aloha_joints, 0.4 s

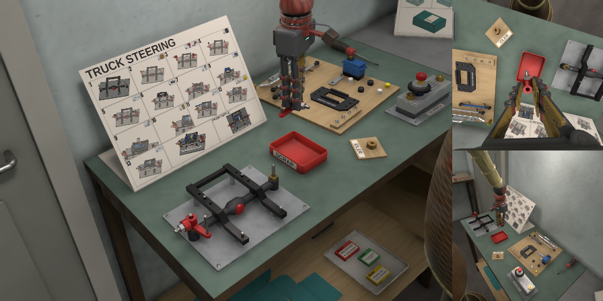R joints -17 17 36 98 0 29 -5, 518 154 1041, -1 0 -100, -39 92 0, 22. Torso joints 415. Base. Camera -200 773 1621, 68 -40 -61, -55 -83 -7
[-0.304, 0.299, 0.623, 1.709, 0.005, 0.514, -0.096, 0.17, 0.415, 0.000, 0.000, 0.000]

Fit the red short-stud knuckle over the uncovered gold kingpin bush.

[-0.366, 0.282, 0.632, 1.729, 0.017, 0.499, -0.352, 0.00, 0.415, 0.000, 0.000, 0.000]
